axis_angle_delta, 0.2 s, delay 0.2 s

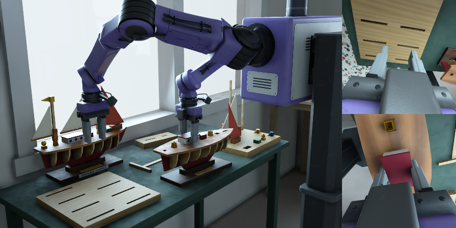R 394 133 156, 0 0 -100, 100 5 0, 47. L 477 481 213, 0 0 -100, 4 -100 0, 45. Base. Camera -639 1109 598, 74 -63 -24, -66 -75 -2

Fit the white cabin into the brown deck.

right position: 0.0 0.0 -0.8; rotation: 0.30 -0.53 0.79 0.2; gripper: 3.7
left position: 0.0 0.0 0.0
base: 0.0 0.0 0.0
